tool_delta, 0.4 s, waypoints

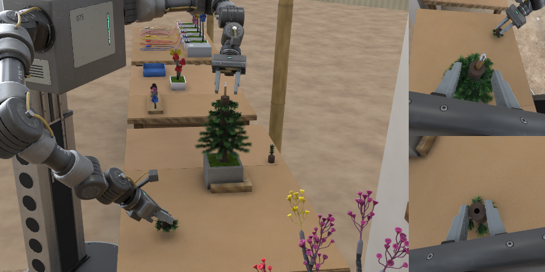R -94 745 1168, 64 67 39, 52 0 -86, 27. L 78 485 1515, -11 67 -73, -99 0 14, 50. Base. Camera 808, 1 39 92, 100 -2 0

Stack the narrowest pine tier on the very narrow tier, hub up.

R585470469500500500473 L461474466503486460500 B500500500
